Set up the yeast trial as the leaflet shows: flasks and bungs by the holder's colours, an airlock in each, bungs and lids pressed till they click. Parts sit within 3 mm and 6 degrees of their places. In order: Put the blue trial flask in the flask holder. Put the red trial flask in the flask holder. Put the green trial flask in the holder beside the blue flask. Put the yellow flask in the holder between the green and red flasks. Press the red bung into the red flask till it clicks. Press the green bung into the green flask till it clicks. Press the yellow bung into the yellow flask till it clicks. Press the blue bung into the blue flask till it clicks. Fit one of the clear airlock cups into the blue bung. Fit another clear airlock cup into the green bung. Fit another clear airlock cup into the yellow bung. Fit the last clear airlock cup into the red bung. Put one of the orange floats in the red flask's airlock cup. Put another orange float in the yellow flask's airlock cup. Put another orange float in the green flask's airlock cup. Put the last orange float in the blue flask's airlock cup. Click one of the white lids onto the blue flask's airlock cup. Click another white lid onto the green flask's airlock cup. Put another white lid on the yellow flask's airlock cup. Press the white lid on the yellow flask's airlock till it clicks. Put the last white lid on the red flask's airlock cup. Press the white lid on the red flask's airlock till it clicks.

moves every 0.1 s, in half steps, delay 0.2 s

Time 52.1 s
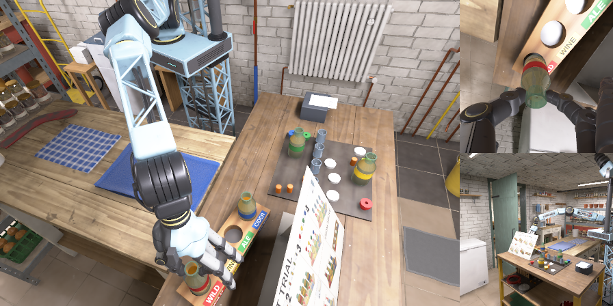C548 R466653292502597476600496493026t500473675i530608670m500523677r470594676e430560417

R502536501
R503544500
R504544501
hold
hold
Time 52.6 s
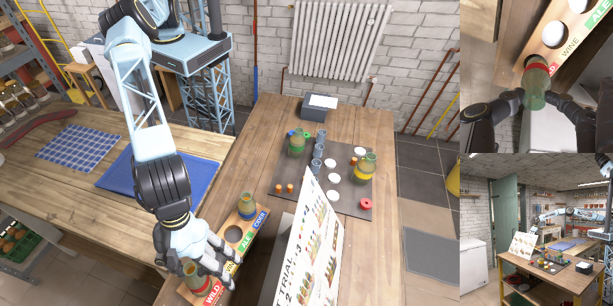C548 R465655292502597474600496493027t500471675i530608670m500522675r470594676e429561417

hold
R504526501
R504514501
R506500500
R504486501
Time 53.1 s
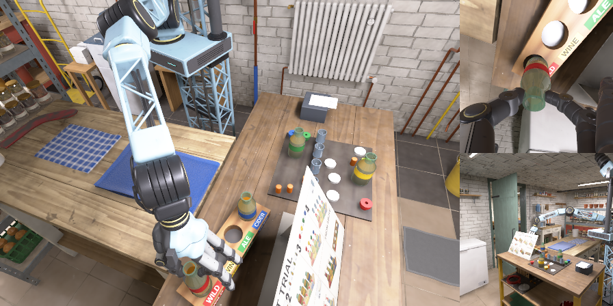C548 R465655292503597475600495493027t500471675i530608670m500522675r470594676e429560417

R502472501
R500460500
R499460502
R499468502
R499482502
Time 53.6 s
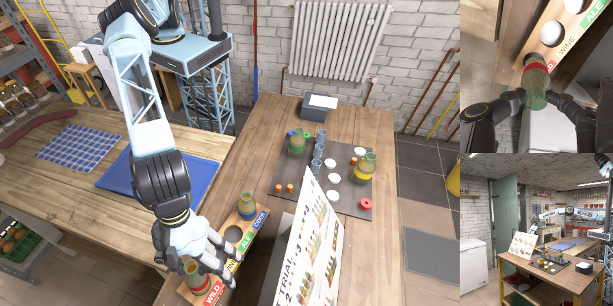C548 R466649292502597475600496493027t500473675i530608670m500523677r470594676e430558417

Rt500518494m500473489
hold
hold
R500510503502500501500
R500524503
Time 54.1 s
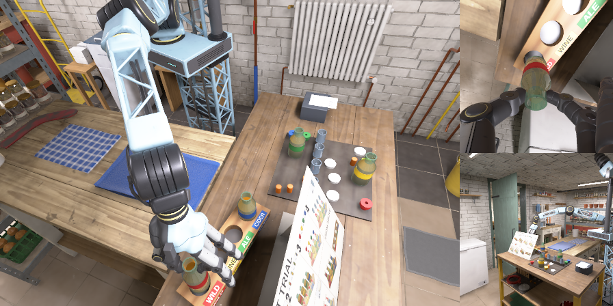C548 R466647292502597476600496493026t500473675i530608670m500523677r470594676e430557418

R502530504500500503500
R500524503
R499518504
R497518503
R499522502
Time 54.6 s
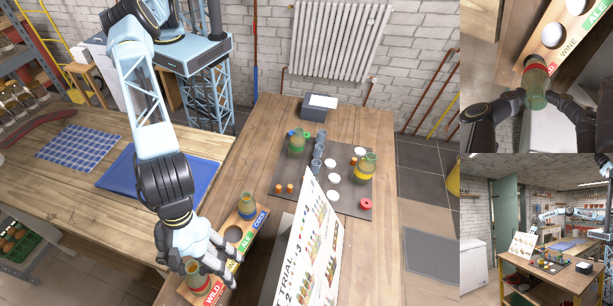C548 R466653293500597476600498493026t500473675i530608670m500523677r470594676e431560417

R500526500
R500526500
R499522502
R500512503
hold
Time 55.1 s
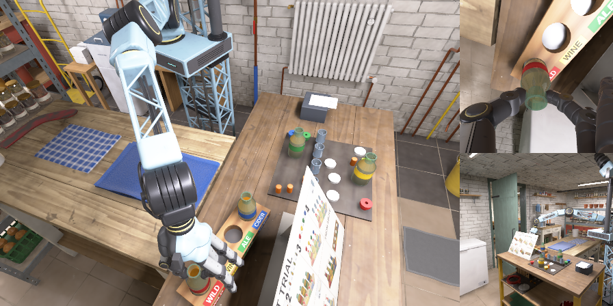C548 R466660293500597476600498493026t500473675i530608670m500523677r470594676e431563416

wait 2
R499502502t500509498m500485495
Rt500499500m500499500
Rm500501500
hold
Rt500500499m500501500
R500500500t500499500i500501499m500501500r500502499
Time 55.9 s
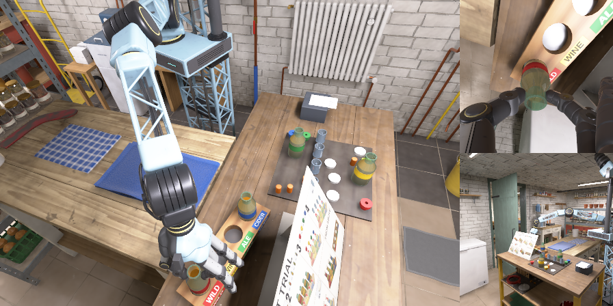C548 R466661293500597476600498493030t500471675i530608670m500524677r470594676e431564416

Rt500495500i500503498m500506500r500506498
Rt500493500i500507495m500508500r500518491
Rt500492501i500514489m500507501r500518490
Rt500496501i500511491r500516490
Rt500499501i500506495r500514489
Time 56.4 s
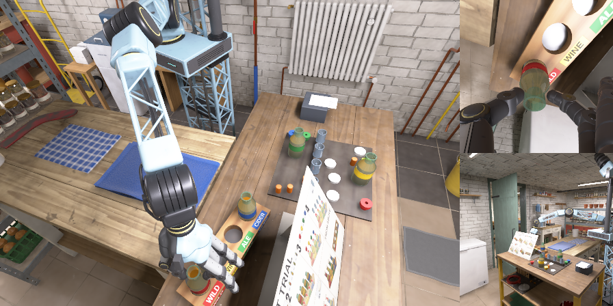C548 R466661293501597476600498493041t500466675i530611668m500531677r470605671e431564416

Rt500501500r500511491
Ri500506495r500508494
Rr500504497
Ri500505496r500502499
R499488502t500498500i500505496m500503500
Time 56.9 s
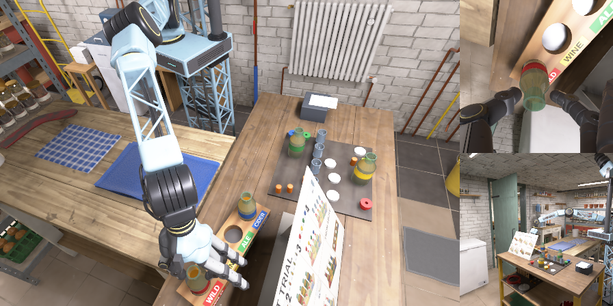C548 R466661293501597476600498493046t500464676i530616665m500533678r470624657e431564416

R499472502i500505496r500501499
R503454508i500505496m500502500
R510448519i500505495e488454511
R520450541
R533462568502502501500i500504496
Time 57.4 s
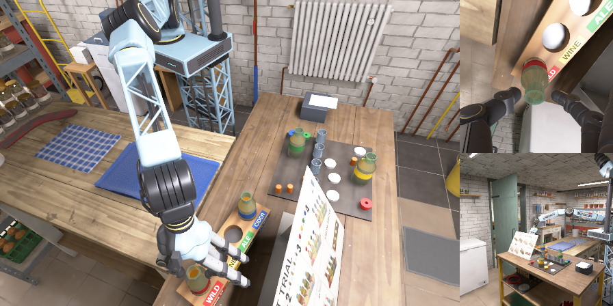C548 R466655294500597476600498493049t500463676i530621660m500535678r470625657e430557418

R545468592503508500500
R553472601506518500500
R553476601507526498500
R554478600508528499500i500505496
R554480600508528499500
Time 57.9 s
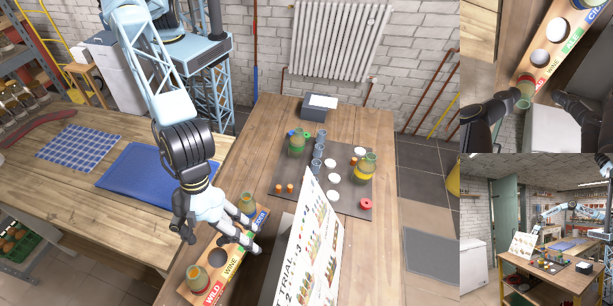C548 R477646314499597477599498484050t500462676i530621660m500535678r470625657e432533427

R555480598508528499500
R558484598508530499500i500501499
R561488598508530499500
R562492596507528498500
R565492596507528498500
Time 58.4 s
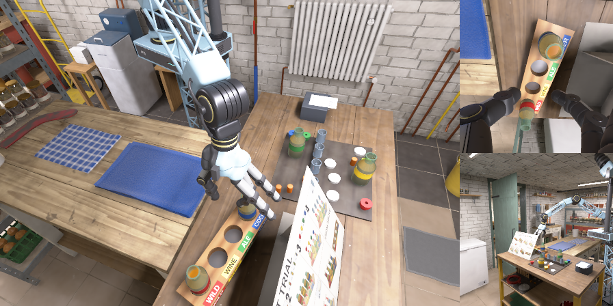C548 R491642339495598483591498459050t500462676i530625656m500535678r470625657e442518439

R566496592507528498500
R569500591507528498500
R572504588505528497500
R575506588505528497500
R574508585505528497500
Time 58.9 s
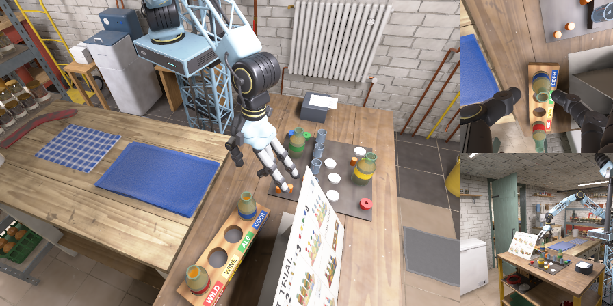C548 R508641364494599490578499437050t500462676i530625656m500535678r470625657e453510449

R574510585507528495500
R576510584507528495500
R576510584505528497500
R577512585504528495500
R577512585504528495500
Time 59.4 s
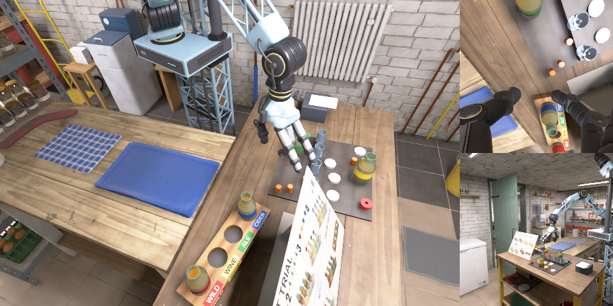C548 R528643386495600496559499419050t500462676i530625656m500535678r470625657e464507456

R574510582504526495500
R572510578502526494500
R560512565502522494500
R540514545501514496500
R522512524501508498500
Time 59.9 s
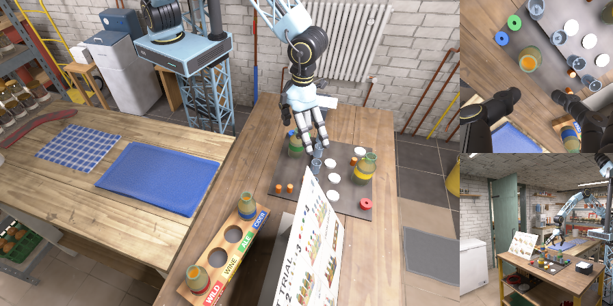C548 R547647408499600499537500407050t500462676i530625656m500535678r470625657e475507464

R508506509
hold
hold
R496514502
R497528503
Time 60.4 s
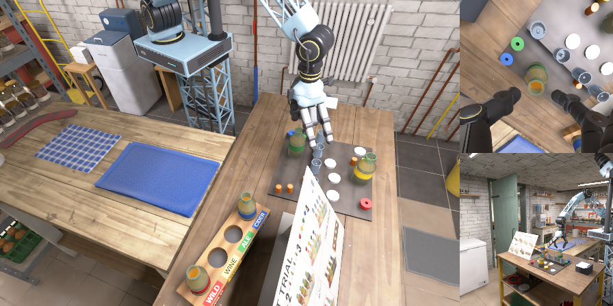C548 R551649412499600500532500405050t500462676i530625656m500535678r470625657e478508465

R497536503
R499536502
R497534500
R499530502
R499518502
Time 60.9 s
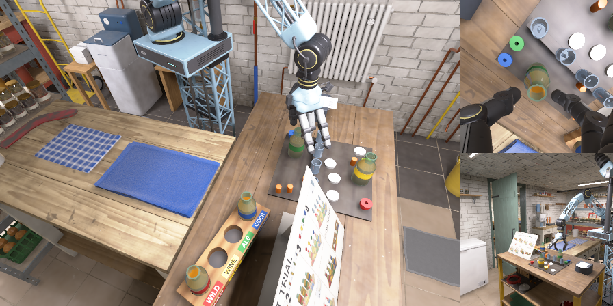C548 R551656412499600500533500405050t500462676i530625656m500535678r470625657e480511462

hold
hold
Rt500502500m500498500
Rt500505500m500495500
Rt500509500m500491500
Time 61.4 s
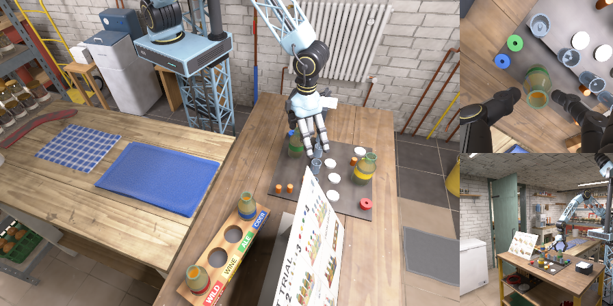C548 R551660413499600500533500405050t500462676i530625656m500535678r470625657e481513462

Rt500511500m500489500
Rt500501500i500499501m500499500
Rt500505499i500497503m500492498r500498502
Rt500509496i500494505m500484494r500494505
Rt500516494i500492507m500474490r500493506
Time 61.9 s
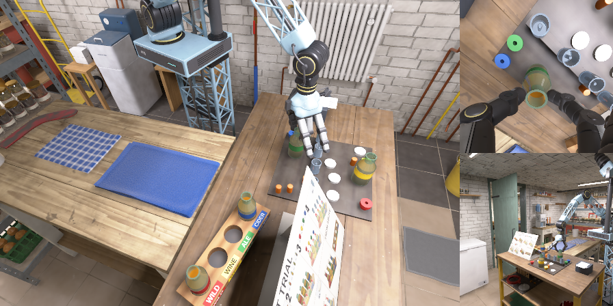C548 R551660412499600500533500405034t500470676i530625657m500528678r470625657e481513462

Rt500517494i500492506m500475490r500492506
Rt500518494i500492506m500474490r500492506
Ri500492506r500492506
Ri500492505r500492505
Ri500492505m500473489r500492505
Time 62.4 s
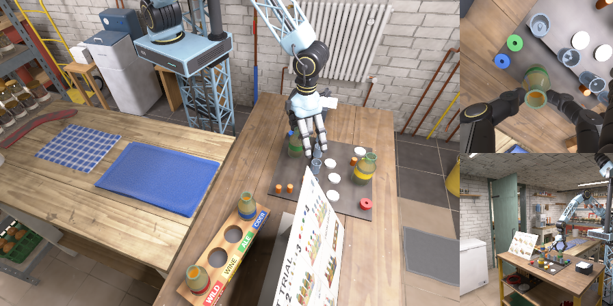C548 R551660413499600500533500405027t500473675i530614666m500524677r470614665e481513462

Ri500493504r500492505
Ri500492504r500492505
Ri500493504r500492505
Ri500493503r500494503
Ri500494503r500497501
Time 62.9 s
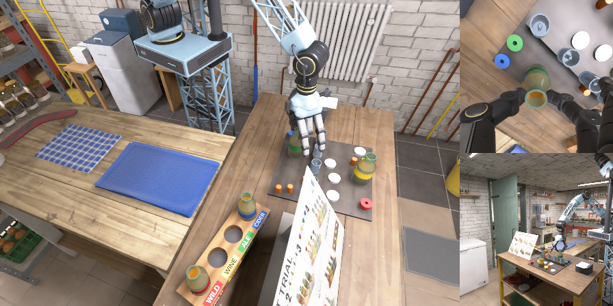C548 R551660412499600500533500405027t500474675i530602673m500524677r470603673e481513462

R500496500
Ri500497501r500498501
Rr500497501
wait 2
R491482498
R481468491
